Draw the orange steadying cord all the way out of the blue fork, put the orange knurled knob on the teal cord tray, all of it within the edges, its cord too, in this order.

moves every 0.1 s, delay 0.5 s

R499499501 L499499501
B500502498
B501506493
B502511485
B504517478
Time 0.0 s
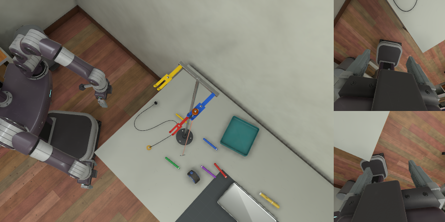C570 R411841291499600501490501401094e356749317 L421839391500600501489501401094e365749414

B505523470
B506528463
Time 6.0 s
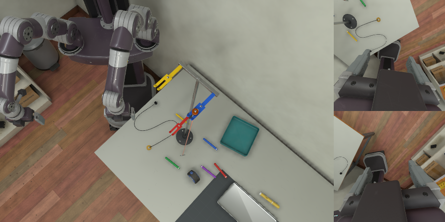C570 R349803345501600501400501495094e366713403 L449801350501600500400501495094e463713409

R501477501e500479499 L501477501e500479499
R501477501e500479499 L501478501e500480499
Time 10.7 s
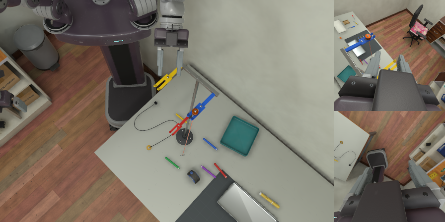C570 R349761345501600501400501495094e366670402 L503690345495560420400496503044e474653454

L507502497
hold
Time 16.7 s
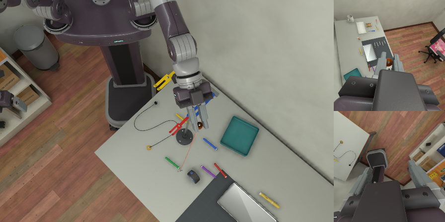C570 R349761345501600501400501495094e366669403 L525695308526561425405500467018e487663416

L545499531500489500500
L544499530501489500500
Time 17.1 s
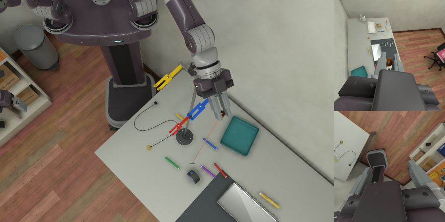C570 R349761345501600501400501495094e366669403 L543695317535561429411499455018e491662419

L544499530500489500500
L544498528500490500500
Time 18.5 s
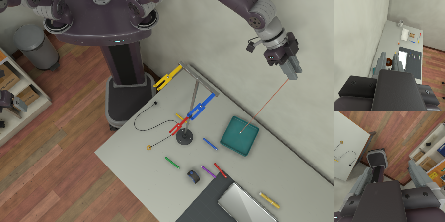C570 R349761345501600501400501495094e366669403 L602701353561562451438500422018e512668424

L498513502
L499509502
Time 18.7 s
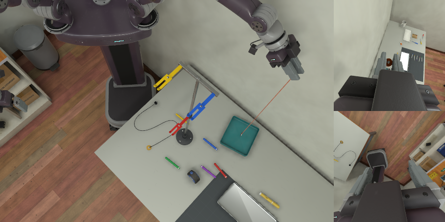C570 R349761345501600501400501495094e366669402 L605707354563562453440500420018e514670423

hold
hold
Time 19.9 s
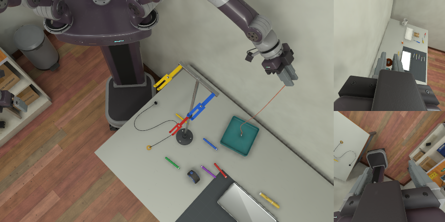C570 R349761345501600501400501495094e366669403 L605718354563562453440500420018e515671423

hold
hold
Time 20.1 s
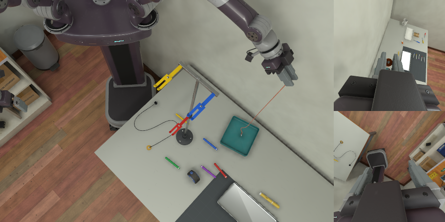C570 R349761345501600501400501495094e366669403 L605718354563562453440500420018e514671423

hold
hold
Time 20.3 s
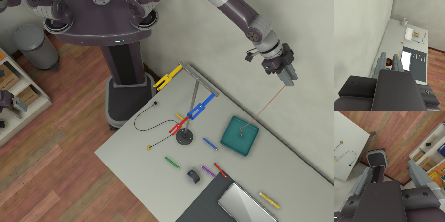C570 R349761345501600501400501495094e366669403 L605718354563562453440500420018e514671423

hold
hold
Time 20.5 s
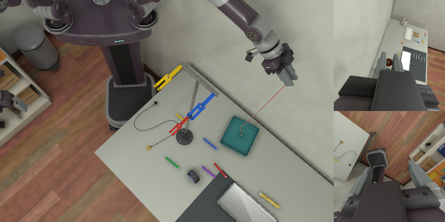C570 R349761345501600501400501495094e366669403 L605718354563562453440500420018e514671423

hold
hold
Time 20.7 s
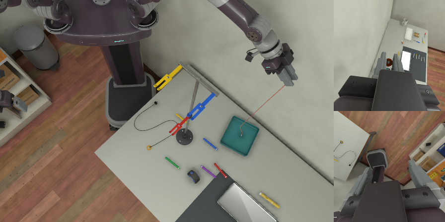C570 R349761345501600501400501495094e366669403 L605718354563562453440500420018e514671423

hold
hold
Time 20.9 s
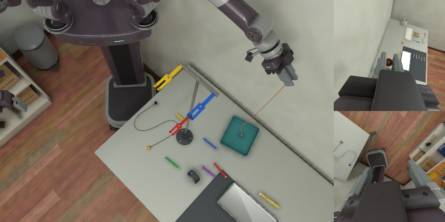C570 R349761345501600501400501495094e366669403 L605718354563562453440500420018e514671423

hold
hold
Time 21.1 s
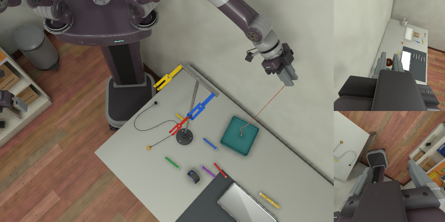C570 R349761345501600501400501495094e366669403 L605718354563562453440500420018e514671423

hold
hold
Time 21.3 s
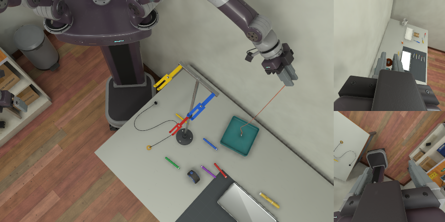C570 R349761345501600501400501495094e366669403 L605718354563562453440500420018e514671423

hold
hold
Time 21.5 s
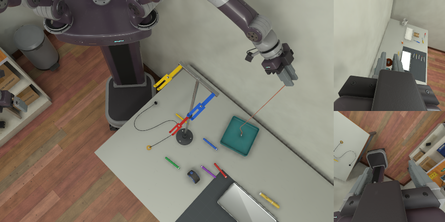C570 R349761345501600501400501495094e366669403 L605718354563562453440500420018e514671423

hold
hold
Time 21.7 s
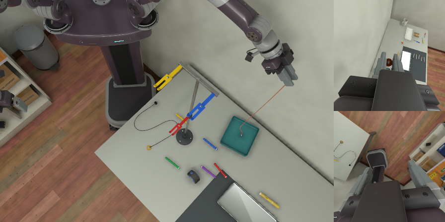C570 R349761345501600501400501495094e366669403 L605718354563562453440500420018e514671423

R499502501 L499501502
R499506501e500506499 L499505502e500506499
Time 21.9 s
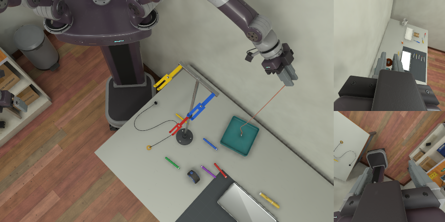C570 R349761345501600501400501495094e366669403 L605718354563562453440500420018e514671423

R499511501e500512500 L499510501e500512499
R499515501e500517500 L499514501e500517499
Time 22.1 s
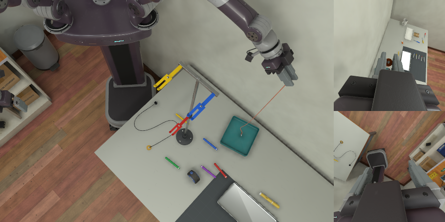C570 R349761345501600501400501495094e366669403 L605718354563562453440500420018e514671423

R499518501e500519499 L499518501e500519499
R499522502e500520498 L499521501e501520499
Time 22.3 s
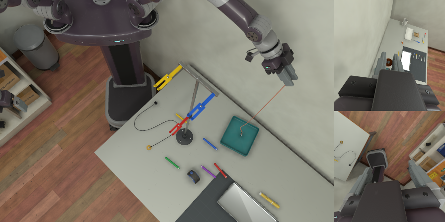C570 R349761345501600501400501495094e366669403 L605718354563562453440500420018e514671423

R499522502e500520498 L499522502e501519499
R499519501e500519499 L499519502e500518499
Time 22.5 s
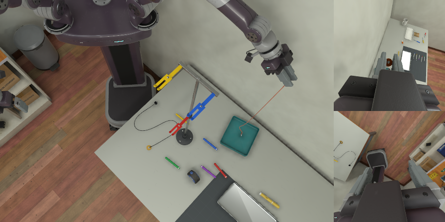C570 R349763345501600501400501495094e366670402 L605719355563562453440500420018e515672423

R499518501e500519499 L499517502e500518499
R499517501e500518499 L499516502e500518499
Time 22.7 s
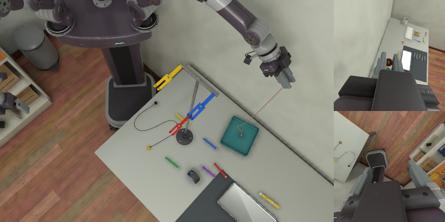C570 R349767344501600501400501495094e366674402 L605723354563562453440500420018e515675423

R499517501e500518500 L499516501e500518499
R500517501e500518500 L499515501e500518499
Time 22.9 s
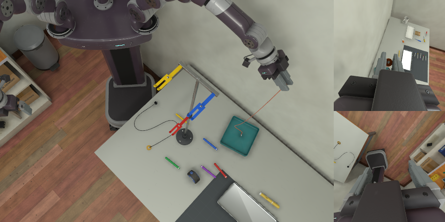C570 R349772345501600501400501495094e366678402 L605729354563562453440500420018e515679423

R500517502e500518500 L499517501e500519499
R499517502e500518500 L499517502e500519500
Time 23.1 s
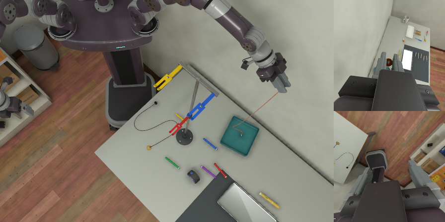C570 R349776345501600501400501495094e366682402 L605733354563561453440500420018e515683423

R499518501e500519499 L499517502e500519500
R499518501e500519499 L499517502e500518499
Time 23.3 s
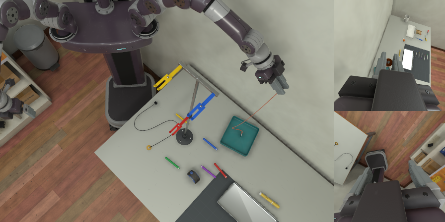C570 R349780344501600501400501495094e366686402 L605737355563562453440500420018e515687423

R499517501e500518500 L499516501e500518499
R499516501e500518500 L499516501e500518499
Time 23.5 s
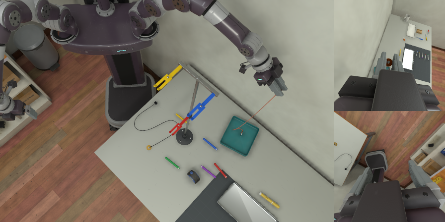C570 R349783345501600501400501495094e366690402 L605740354563562453440500420018e515691423

R499517501e500518499 L499517501e500518499
R499516501e500517500 L499516501e500518500
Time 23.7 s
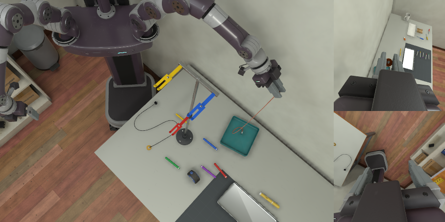C570 R349787345501600501400501495094e366694402 L605744354563562453440500420018e515695423

R499517501e500518500 L499515501e500518500
R499517501e500518500 L499516502e500518500
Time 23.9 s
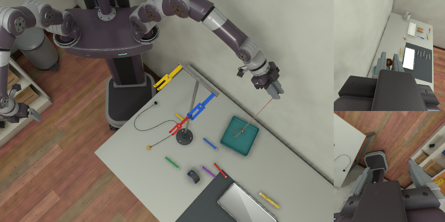C570 R349792345501600501400501495094e366698402 L605749355563562453440500420018e515699423

R499518502e500519499 L499517502e500519500
R500517502e500519500 L499516501e500519500
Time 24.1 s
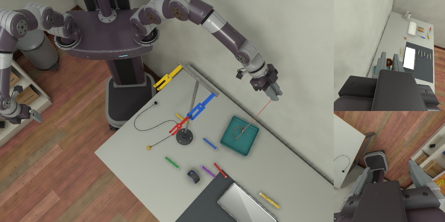C570 R349796345501600501400501495094e366702402 L605752354563562453440500420018e515703423

R500518501e500519499 L499517501e500519499
R499518501e500519499 L499517501e500519499
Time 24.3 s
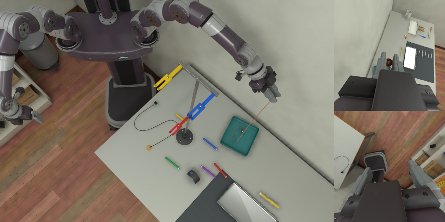C570 R349799345501600501400501495094e366706402 L605755354563562453440500420018e515707423

R499517501e500519500 L499516501e500518500
R499518501e500519499 L499518502e501518499
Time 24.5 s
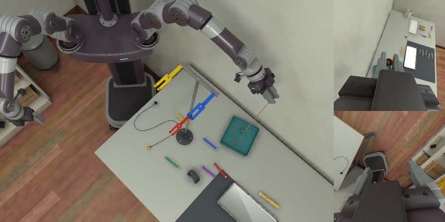C570 R349803345501600501400501495094e366710402 L605760354563562453440500420018e515711423

R499518501e500518499 L499517502e500518500
R499517501e500518499 L499516501e500518500
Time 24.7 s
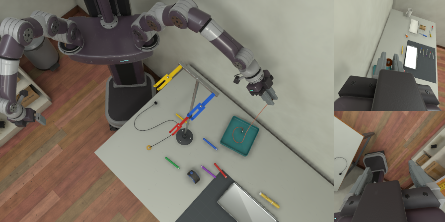C570 R349807345501600501400501495094e366714402 L605764354563562453440500420018e515715423

R499516501e500518500 L499516501e500518499
R500516501e500518500 L499516501e500518499
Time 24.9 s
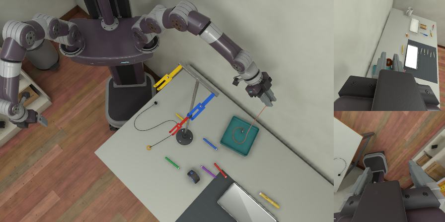C570 R349812345501600501400501495094e366718402 L605768354563562453440500420018e515719423

R500515501e500518500 L499515502e500518500
R499512501e501517501 L499511502e500518500
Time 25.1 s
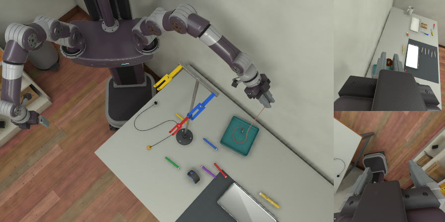C570 R349815345501600501400501495094e366722402 L605771354563562453440500420018e515723423

R499508501e500512501 L500506501e500513500
L500502501e500507499
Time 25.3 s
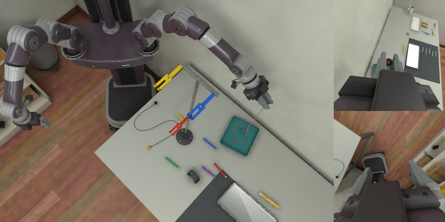C570 R349819345501600501400501495094e366726402 L605776354563562453440500420018e515726423

hold
hold
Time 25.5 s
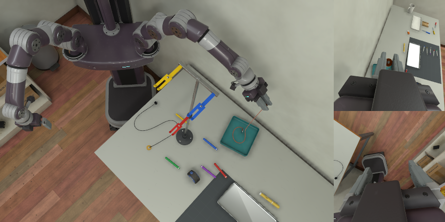C570 R349823345501600501400501495094e366729402 L605780354563562453440500420018e515730423

hold
hold
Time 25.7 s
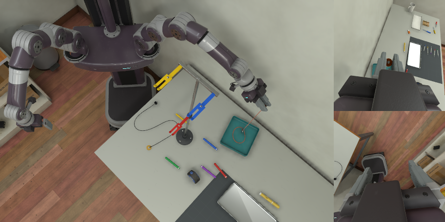C570 R349825345501600501400501495094e366733402 L605782355563562453440500420018e514734423

hold
L499504501500500501500
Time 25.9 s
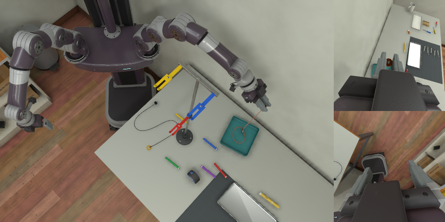C570 R349826345501600501400501495094e366734403 L605782354563562453440500420018e515736423

L499511501
L499522501502500503500
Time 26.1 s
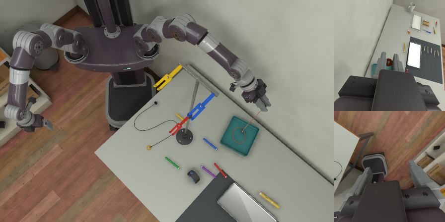C570 R349826345501600501400501495094e366734403 L605782355563562453440500420018e515736423

L499531501504500505500
L500541501505500506500
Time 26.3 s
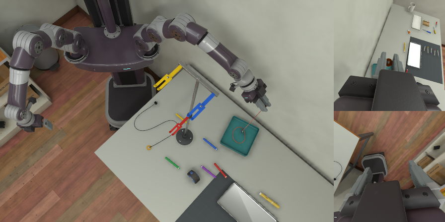C570 R349826345501600501400501495094e366734402 L605782355563562453440500420018e515736423

L500547501506500508500
L499549501507500509500
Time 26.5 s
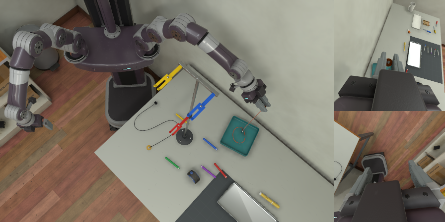C570 R349826345501600501400501495094e366734402 L605784354562562453440500420018e515736423

L499548500506500509500
L499548500506500508500
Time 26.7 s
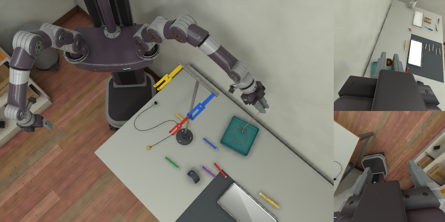C570 R349826345501600501400501495094e366735402 L605790354561565454440500420018e516737422

L499548501505500507500
L499548502504500506500
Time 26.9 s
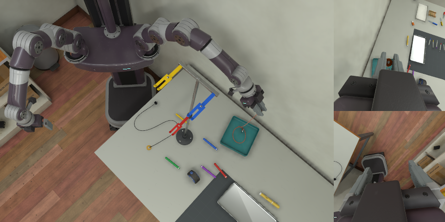C570 R349826345501600501400501495094e366735402 L605799354557570457440500420018e518740420

L499547502504500505500
L499547501503500504500
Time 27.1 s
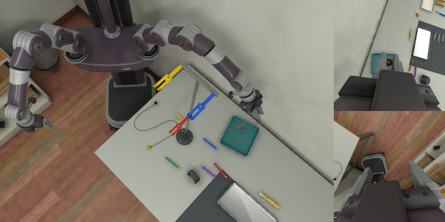C570 R349826345501600501400501495094e366735402 L605810354552576461440500420018e522745417

L499546500503500504500
L499546501503500503500
